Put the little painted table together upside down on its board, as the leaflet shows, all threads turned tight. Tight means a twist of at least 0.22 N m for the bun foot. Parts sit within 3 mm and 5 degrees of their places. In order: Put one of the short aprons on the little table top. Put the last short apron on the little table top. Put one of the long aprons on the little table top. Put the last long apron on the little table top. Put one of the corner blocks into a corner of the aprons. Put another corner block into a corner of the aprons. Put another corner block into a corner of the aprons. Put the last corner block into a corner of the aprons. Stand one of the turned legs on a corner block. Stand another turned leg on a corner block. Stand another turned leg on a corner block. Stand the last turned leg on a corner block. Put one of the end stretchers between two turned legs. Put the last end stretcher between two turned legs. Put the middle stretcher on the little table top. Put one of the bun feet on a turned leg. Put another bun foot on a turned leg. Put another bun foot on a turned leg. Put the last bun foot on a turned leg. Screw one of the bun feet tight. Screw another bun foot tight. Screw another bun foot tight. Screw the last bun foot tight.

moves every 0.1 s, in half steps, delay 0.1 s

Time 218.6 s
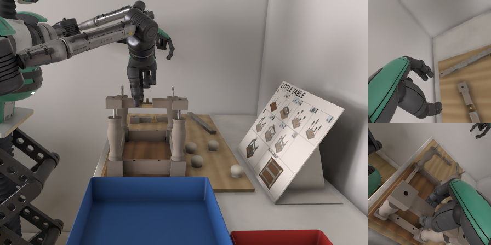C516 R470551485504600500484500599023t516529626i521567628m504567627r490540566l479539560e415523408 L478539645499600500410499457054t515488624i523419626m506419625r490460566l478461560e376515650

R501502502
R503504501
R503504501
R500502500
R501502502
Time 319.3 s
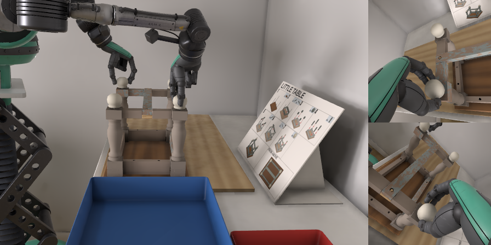C516 R499550488501600500468500595036t516520625i524570625m507573625r490541557l478540552e431496434 L449552557501600500419500442036t516481625i524429626m506430625r490459557l478459552e400488624

R505502496498384501500t499497500i500504500m500503500 L500500496501386502500t500503500i500496500m500496500
R501502497496382502500i500504500e563488588 L500500496501386502500e527522419
R500500500496390502500r500499503l500500503 L498500496501394502500e517500428
R500496500498430501500r500499506l501499503 L497498499500434500500t500499500m500499500r500500503l501501502
Rt500500499 L497496499500476500500i499499500m500499500r500501504l501502503
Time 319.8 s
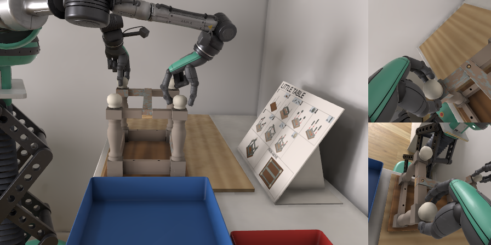C516 R500551488500600501403500525043t515517625i524575625m507576625r490540559l478540554e448492455 L449552556500600500503500400043t516484625i524425626m506426625r490459557l478459552e408491603

R497498497498494501500t500501500l501498503 L497500499500496500500m500499500l501501505
R499500498r500500502 Lt499499500m500499500r500499504
Rr500500502l500500502 L500500500r500499504l500500503
Rr500500502l500500502
Rt500503500i500497500m500497500r500500502l500501502 Lt500496500i500504500m500502500r500500503l500500502
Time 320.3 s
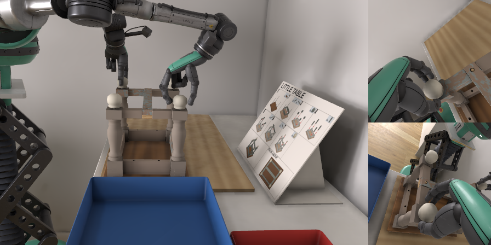C516 R499551487500600500402500520043t515518625i524576625m507576625r490540564l479538557e449492457 L449552556500600500507500400043t515482625i524424626m506424625r490459564l479461558e408491602

R498498501500502500500t500506500i500495500m500495500 L500500500500502500500t500494500i500506500m500505500e498490501
R498498501500504500500i500495500m500495500 Lt500494500i500506500
R499500498500506500500t500505500i500495500m500495500 L498498501500506500500t500500499i500505499m500505500
R500500500500510500500t500505499i499499500m500498499 L499498503500510500500t500498499i500502499m501500500
R498500501500522500500t501510498i499498499m499495498r500501498l500500498 L499500503500522500500t500492498i500504499m500502499r500500499l500500499
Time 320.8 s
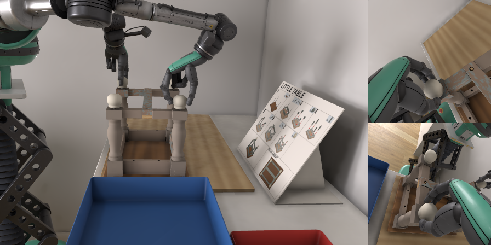C516 R499551487500600500403500523034t515522625i524570625m507572626r490540566l479539559e449492457 L449552556500600500504500400035t515480625i524430626m506430625r490459566l478461560e408490602

R498500501500540500500t501514496i499495498m499493497r500500497l501500497 L500500500500538500500t501485497i499505499m500503498r500500497l501500497
R496498502502566499500 L499498503500562500500t501482497i499507499m499505499e492500539
R496498502502588499500t501510498i500496500m500493499r500500497l501501497 L500498504499584498500t500484497r500500497l501499497e486506560
R497496503502598499500t501510498i500495500r500500497 L500498504501596497500m500505499r500500497
R498496505502600499500t501512498m500492498r500500497l500500498 L500498504501598497500r500500497l500500498
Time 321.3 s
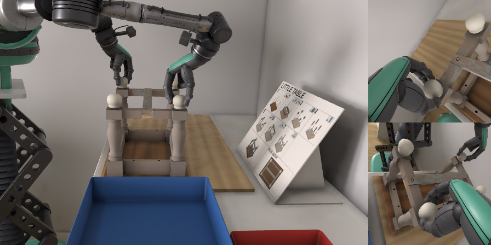C516 R499551487500600500429500571032t515524624i524569625m506572625r490540562l479540555e443493448 L449552556500600500453500412032t516478624i524430625m506431625r490459563l479460556e406489610

R498498505502600499500t501514497i499494498m500492497r500500497l500500498 L501498506500598500500r500500497l500500498
R500496504502594499500m500492497l500500498 L503498505500590500500
R500496504502560499500t501511498i499497499m500494498r500501497l500501498 L501498506501558497500r500499497l500499498
hold
Rr499501498l500501499 L502498504500504500500
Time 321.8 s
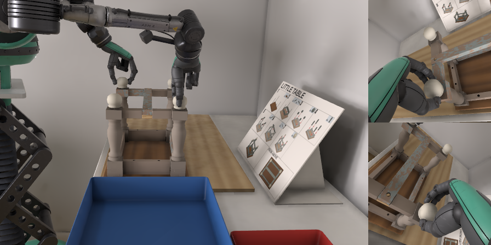C516 R498551488500600500494500600032t515523624i524569625m507572625r491541558l479540552e428497432 L449552556501600500407501463032t517478624i524430626m506431625r490459558l479460553e398487627

Rt501511498r499501499l500501499 Lt497485497i499508498r499499498l500499498
Rt501512497i499496499
Rt500510498i499497499m500495498 Lt498489498i499506499m500503499l500500499
R501496502500496500500t500503500i500499500m500498500 L500498504500494500500t500496500i500502500m500501500r500500501l500500501
R499496503500486500500t500499500i500501500m500501500 L500498504500484500500t501500500i500499500m500499500r501501501
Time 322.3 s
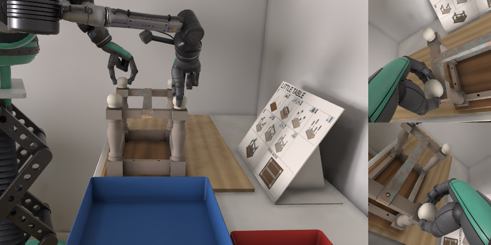C516 R499551488500600500493500600032t515523624i524569625m507572625r490541557l478542551e427497432 L449552556500600500407500464032t516478625i524430626m506431625r490458556l478459551e398487627

R500498500500448500500t500499500i500501500m500501500e538486531 L500500504498448501500t501501500i500499500m500499500l500501501
R501500497497408499500t499499500i500502500m500502500 L501500502498410501500t500501500i499498500m500498500
R503502497497388499500t499498500i500503500m500503500e577478581 L501500497500392500500t500502500i500497500m500497500e540520415
R503504497496384502500t499497500i500504500m500503500 L500502496500388500500t501503500i500496500m500496500
R505500496496384502500t500497500 L500500496501386502500t501503499e524518423
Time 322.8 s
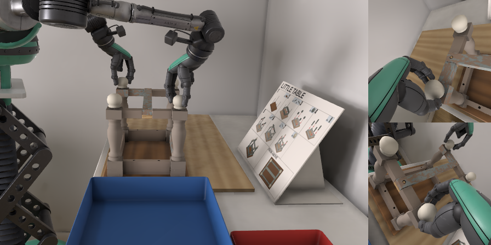C516 R499551488501600500433501574039t515520625i524572625m507575626r490541557l478542551e439493442 L449552556501600500448500414040t516482625i524426626m506428625r491459557l478460552e404490615

R502498499498390501500i500502500r500498503l501498503 L497498497501394502500i500498500m500498500r500500501e516492429
R498498501499430503500t500499500r500499506 L497498499500434500500t499499500r500501503l501501504
R497500499496472502500l500498505 L497498499500476500500m500499500r499501506
R499498498498494501500t500501500r500500503 Lt498498500l501500502
Rr500500502 Lr500500504l500500502
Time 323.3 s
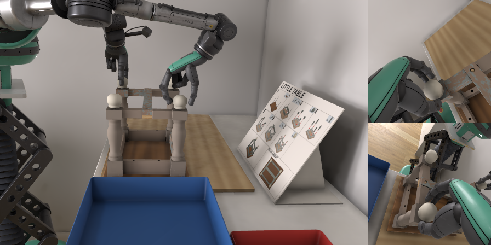C516 R499551487500600500402500520043t515517625i524575625m507576626r490540562l478539556e449492457 L449552556500600500507500400043t516483625i524424626m506425625r490460562l479461556e408491602

Ri500501501r500500502l501500502 Lt499500500r500500502
Rt500504500i500498501m500497500r500500503l501500503 Lt500497500i500504499m500503500r500500503l500501504
Rt500506500i500495500m500494500 Lt500495500i500507499m500505500r500500502
R498500501500502500500t500506500i500493500 L500500500500502500500t500495500i500506500
R498500501500506500500t500502499i500497499m500499499 L500500500500506500500t500501500i500504500m500505500
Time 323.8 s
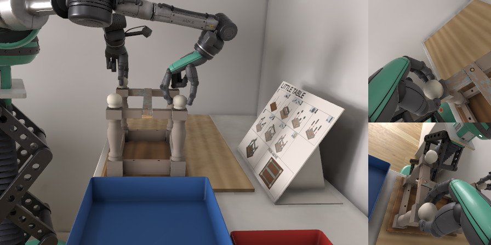C516 R499550487500600500402500520036t515522625i524572626m507573626r490540566l479539559e449492457 L449552556500600500507500400036t515480625i524429625m506428625r490460566l478461560e408491602

R500500500500512500500t500506498i499498499m499497498 L500500500500510500500t500497500i499500500m500501500
R500500500500524500500t500512497i499496499m499495498r500500497l500500498 L498500501500522500500t500491498i499502499m500502499r500500498l501499498
R498498501500540500500t501511498l501500497 L498500501500538500500t501485497i499505499m500504498r500500497
R496498502500564500500r500500497 L499500503500564500500t500485497i499507499m500505498r500500497l501500497e492496539
R496498502502586499500r500500497l501501497e459502435 L500498504499584498500i499508499m500506499r500500497l501500497e485498558
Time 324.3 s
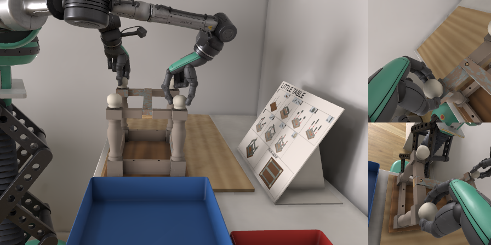C516 R499551487500600500410500543033t515524624i524570625m506573625r490540563l479539557e447492454 L449552556500600500484500401033t516478624i523429625m506430625r490460564l479461558e407490604

R497498503502598499500t501509498r500500497 L500498504499594498500t500486497r500500497
R497498503502602499500t501510498i499496499m500494499r500500497l500500498 L502498504501596497500r500500497l500500498
R498498505502602499500t500508498m500495499r500501497l500500498 L502498504501598497500r500500497l500500498
R498496505502594499500l500500498 L502498504500592500500
R500496504502558499500r500501498l500501498 L500498504500558500500r500499497l500499498
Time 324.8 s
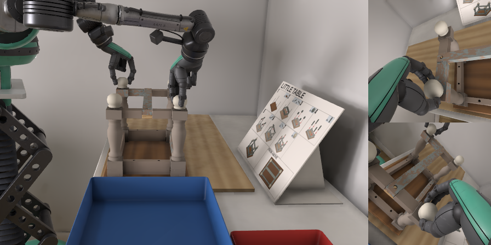C516 R499551488500600499477501597032t515523624i523569625m506572625r490540559l479540554e433495436 L449552556500600500414500448032t516478624i523430626m506431625r491460560l479461554e401487621

R502496504502522499500r500501498
hold
Rt500511498r500501499l500501499 Lt497486497r499499499l500499499
Rt500509499 Lt498489498i500506499m500504499
R501498502500496500500t500503500i500499500m500499500 L502498504500496500500t499496500i500502500m500501500r500500499
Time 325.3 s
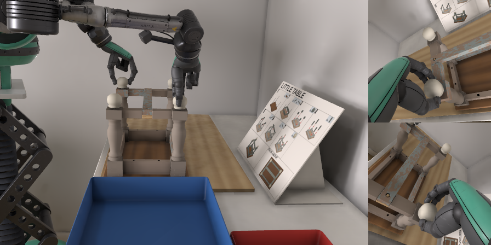C516 R499551488500600500494500600032t515523624i523569625m506572625r490542557l478541551e427497431 L449552556500600500407500464032t517478624i524429626m506431625r490459557l478459552e398487627

R501498502500484500500t500499500i500501500m500501500r500499500l500499501 L500498504500486500500t500501500i500499500m500499500r501501500l500501501
R502500499497446499500t500499500i500501500m500501500e545484535 L499500503498448501500t500501500
R501500497497408499500t499498500i500502500m500502500 L500502500498410501500t500501500i499498500m500498500r500500501
R503500497498388501500t499498500i500503500m500503500 L501500497500392500500t500502500i500497500m500497500e540522415
R503504497499382503500t499498500m500502500e575484591 L500502496501388502500t501503500i500496500m500496500e534526416
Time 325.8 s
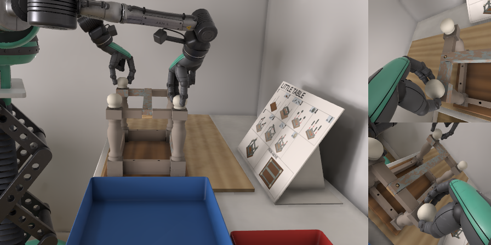C516 R499550488501600500450501587037t516520625i524571625m506574625r490541557l478540552e435494438 L449552556500600499432500427037t516481625i523427626m506429625r491460557l478460553e402488620

R504502498496382502500i500503500r500500502l501500501 L500500496501386502500t501503500e525518420
R504496498498390501500r500499504l501499502 L498498496501394502500i500498500m500497500e516496429
R500498500498430501500t500499500i500502500l501499505 L497498499500434500500t499500500r500500502l500500502
R497498499498472501500r500500506 L497498499500476500500t499499500r500500506
R497498499r499501504l500500503 L497498499500496500500t498498500i500500499l501501505
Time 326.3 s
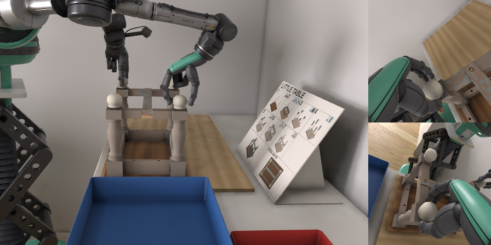C516 R500551487500600501402500521042t515518625i524575625m506576625r491540561l479539556e449491457 L449552556500600500507500400044t517484625i524424626m506425625r491460559l478460554e408491602

R498500501498500501500r499501503l500500502
R500500500r500500502l500500502 Li500501500r500500502l501501504
Rt500503500i500498500m500497500 Lt500496500i500503501m500503500r499500503l500500502
Rt500506500i500495500m500495500 L500500500500502500500t500494500i500505501m500505500
R500500500500502500500m500495500 Lt500494500i500506500m500505500r500500501
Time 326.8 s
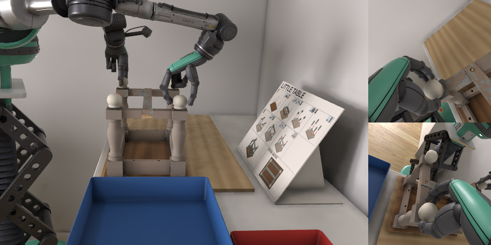C516 R500551487500600500402500520039t515520625i524574625m506574626r490540566l479539559e449491457 L449552556500600500507500400039t515480625i524425626m506426625r490460566l479461559e408491602

R500500500500506500500t500505500i500495500m501500500 L500500500500506500500t500500499i500506500m500505500e500492500
R500500500500510500500t500501499i500501500m500498499 L501500502500510500500t500495499i500503499m500501499e498490505
R498498501500522500500t500507498i500498499m500495498r500500499 L499500503500522500500t500489497i499505498m500503498r500500497l500500498e497490512
R498498501502540499500t501510498i500496499m500493498r500500497l500500497 L498498501500538500500t501482496i499506498m500504498l501500497
R496498500502566499500l501500497 L499498503500564500500t501484497r500500497e491500542
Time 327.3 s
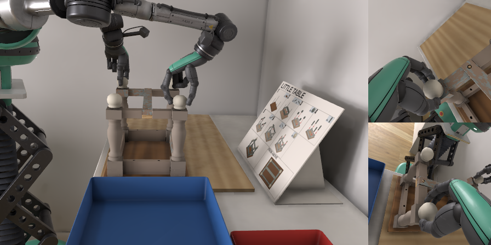C516 R500551487500600500405500532034t515523624i524571625m506573625r490540565l479539559e448492456 L449552556500600500494500400033t516479624i524430625m506431624r490460564l479461558e408490603

R496498502502588499500r500500497 L500498504499584498500t500485497i499507499r500500497l501499497e486506560
R497498503502598499500t501509498m499493498r500500497l501501498 L500498504501594497500r500500497
R497498503502600499500t501511498i499496499m499492498l500500498 L500498504501598497500r500500497l500500498
R498498505502600499500t501512497i499495499r500500497l500500498 L501498506500598500500r500500497l500500498
R498498505502594499500t501508498i499497499m500494498l500500498 L501498506500592500500
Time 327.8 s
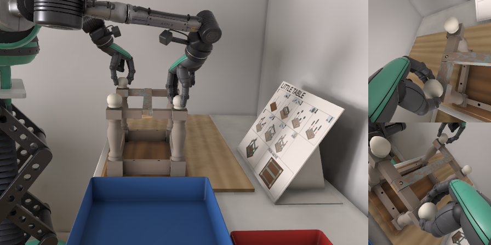C516 R499551488500600499459501591032t515524624i524570625m506572625r491540561l479540555e437494440 L449552556500600500425500434032t516478624i524430626m506430624r490460560l479460554e403488617

R500496504503560501500m500494499r500501497l500501498 L501498506501558497500r500499497l500499498
R502496504503524501500l500501498 L500498504499522498500
Ri499498500 L502498504500504500500
R501498502t500510498r499501499l500501499 Lt498486497i499508498r499499499l500499499
R501498502499498498500t500508499m500496499 Lt498489498i499506499
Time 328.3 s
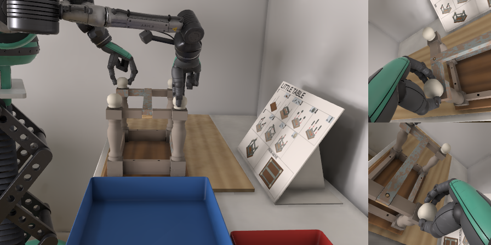C516 R499551488500600500494500600033t516523624i524570625m506572626r491541557l479541552e427497432 L449552556500600500407500464032t517477624i524429626m506431625r490459557l479459552e398487627

R501498502499494498500t500503500i500499500m500499500r500501500 L502498504500496500500t499496500i500502500m500501500r500499500
R501498502500484500500t500499500i500500499m500501500r501499501l500499501 L501498502500486500500t500501500i500499500m500499500r501501500l500501501
R500500500498448501500t500499500i500501500m500501500 L501498502498448501500t500501500i500499500
R501500497498408501500t499498500i500502500m500502500e568478561 L501500502498410501500t500501500i500498500m500498500
R503502497498388501500t499498500i500503500m500502500 L499500498500392500500t500502500i500497500m500497500e538514416
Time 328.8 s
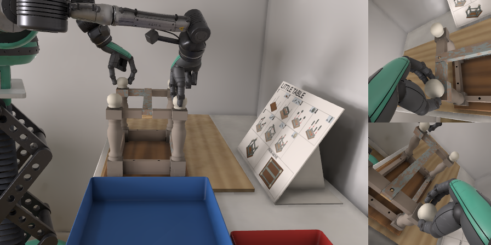C516 R499551488501600500469500595036t517521625i524571625m506573626r491541558l478540552e431496434 L449552556500600500419500441036t517480625i524428626m506430625r491459557l478460552e400488624

R505500496498384501500t499498500m500503500 L501500497500388500500t501503500i500496500m500496500
R503502497496382502500r500500501l501500501e559488590 L501500497501386502500t501503499e526524422
R502500499496390502500i500501501r499499502l500500502 L497500497501394502500m500499500e517500428
R500496500498430501500t499499500i500502501l500500503 L497498497500434500500t499500499m500499500r500501502l501500502
R497498499498472501500r499501504l500500503 L497498499500476500500t499499500r499499505l500500503e501488484
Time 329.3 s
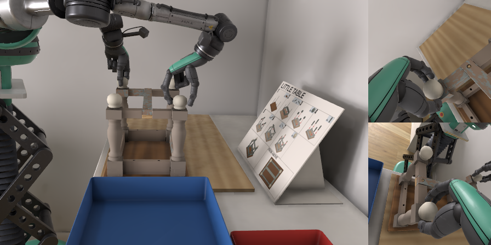C516 R500551487500600500403500525041t516519625i524574625m506576626r490540559l478540554e448492455 L449552556501600500503500400044t517484624i524424626m507426625r491459557l478460552e408492604

Rr500500504l500500503 L497500499t498499500r499500505l500501503
hold
R500500500t500503500i500496500m500496500r500500504l501499503 Lt499498500i500505499m500502500r500501505l501501505
R501500502500502500500t500506500i500494500m500494500 Lt500495500i500507499m500504500
Ri500494500m500494500 L501500502500502500500i500506500m500504501r500500503
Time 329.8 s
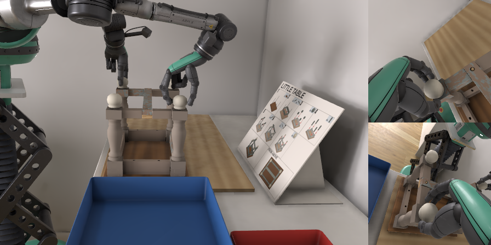C516 R499551487500600500402500520039t515520625i524573626m506574626r490540565l479539559e449491457 L449552556500600500507500400040t515482624i524427625m507426625r490460564l479461558e408490601

R500498500500506500500t500505500i500496500m500499499 L500498500500506500500i500505500m500504500
R499498498500510500500t500503499i500498499m500497498 L500498500500510500500t500501500i500499500m500504500
R500500500500522500500t500509498i499495499m500494498r500500498l500500498 L500500500500522500500t500495499i499502499m500501499l500500499
R498500501500540500500t501514496i499493498m500491497r500500497 L498500501500538500500t500489499i499505499m500502499r500500497l500500497
R496498502502566499500t501509498i499495499m500493498r500500497l501500497 L499498503499564498500t500488498i499507499m500503499l501500497e492502541
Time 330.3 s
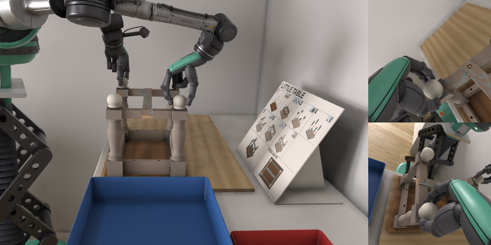C516 R499551487500600500405500532032t515524624i524569626m506573625r490540565l479539558e448491456 L449552556500600500494500400034t516480624i524429625m506430625r490460566l479461559e408490603

R496498502502588499500r500500497e458506438 L500498504499584498500r500500497e486508561
R497498503502598499500t501509498i499495499r500500497l501501498 L500498504501594497500t500488497i499507498m500504498r500500497l501499497
R500496504502600499500t501511498m500492498r500500497l500500498 L502498504502596499500t500487497
R500496504502600499500t500512497i499494498r500500497l500500498 L502498504502598499500m500504499r500500497l500500498
R500496504502594499500t500511498i499495499l500500498 L502498504500592500500r500500497l500500498
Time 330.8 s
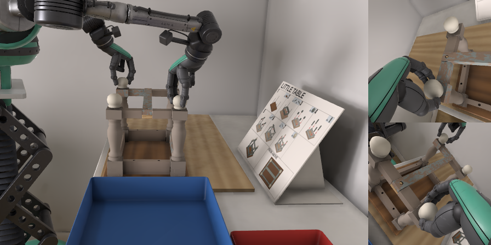C516 R499551488500600499459501591032t516524624i524569625m506572625r490540560l479540555e437494440 L449552556500600500425500434033t516478624i524430625m506431624r490460561l479460555e403488617

R500496504504560498500t500512497i499494498r500501497l500501498 L500498504499558498500
R502496504t500511498i499495499l500501498 Lr500499498l500499498
R503496503502504499500t500509498i499496499m500494498l500501498 L501498502
Rt500511498r500501499
R501496502t499513497i499495499m499494498l500501499 Lt498493499i499506499m500502499r500499499l500499499
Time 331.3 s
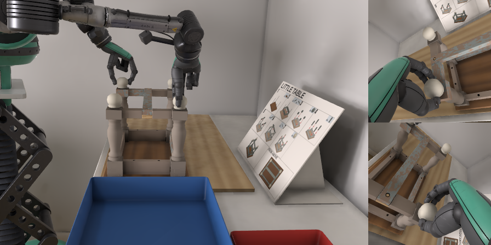C516 R499551488500600500494500600032t517523624i524569625m507571625r490541557l478541552e427497432 L449552556501600500407501464032t516478624i524429625m507431625r490459558l479459552e398487628

Rt499514497i499494499m499493498r499501499
Rr499501499 Lr499499499l500499499
R501496502500496500500t500507498i500497499m500497499 L501498502500498500500t500496500i500503500m500501500
R503498501498492501500t501500500i500501500m501500500r501500501 L501498502500496500500t501500500i500499500m500500501r500501501l500501501
R502498499497468499500t500499500m500501500r501499501 L500498500500470500500t501500500m500499500l500501501
R501498497497426499500t499499500i500502500m500502500e557478547 L500500500498428501500t501501500i500498500m500498500
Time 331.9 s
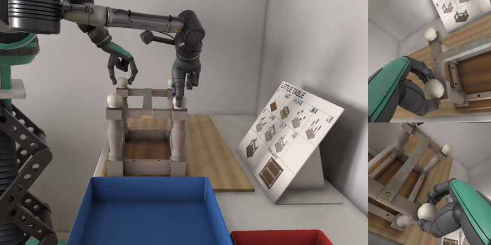C516 R499551488500600500490500599034t518522624i524570625m506572625r490542557l478542551e428497432 L449552556500600500408500460035t515480624i524429626m507431625r490459557l478459552e398487627

R502502495498394501500t499498500i500502500m500502500 L499502498498398501500t501501500i500498500m500497500e540518420
R505502496498384501500t499498500i500503500m500503500 L501502497501388502500t501502500i500497500m500497500e537516413
R503504497496382502500t500497500i500503500m500503500 L501502497501388502500
R502498499496382502500 L498498496501388502500e520508425
R500498500497408503500 L495500498501412502500m500499500e513492441
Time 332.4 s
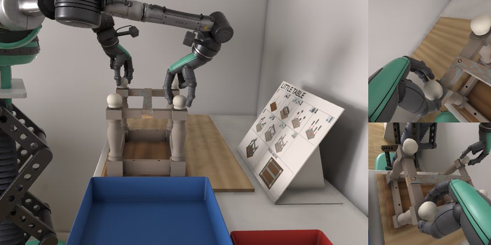C516 R500551487501600500413501549041t517519624i524574625m506576625r491541557l478542551e444492449 L450552556500600499478499403041t516482624i524425625m507427625r490459558l478459552e406492609

R498498501499452503500t499499500i500501500m500499500r500500502l500499501 L497496499502456499500t499500500m500498500r500500503l500500502
Rl501498505 Lm500498500l500500503
Rt499500500r499499505l500499503 Lr500500503l501501503
R499498498t499500500i500501500l501498503 Li500499500m500499500r500500502
Rt499505500i500495500m500495500r500499506l500499505 Lt500495500i500505500m500504500r500500505l501501505
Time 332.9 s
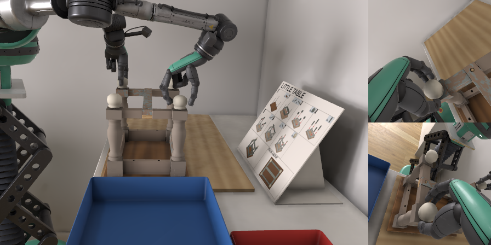C516 R500551487500600500402500520043t516518624i524575625m506576625r490540561l478540555e449492457 L449552556501600500507500400042t515482624i524425625m507425625r490460561l478460555e408491601

L501500502498502501500
R498500501500504500500t500505500i500495500m500498500r500500503l500500503 L498500501498504501500t500495500i500506500m500504500
R500500500500508500500t500504500i500496500m500500499 L498500501500508500500t500501500i500504500m500504500
R500500500500516500500t500502500i500499500m500497499 L500500500500516500500t500496499i499502499m500501500
R498500501500530500500t500507498i499497499m500494498r500501499l500500499 L500500500500528500500t500490498i499504499m500502499r500500498l500500498
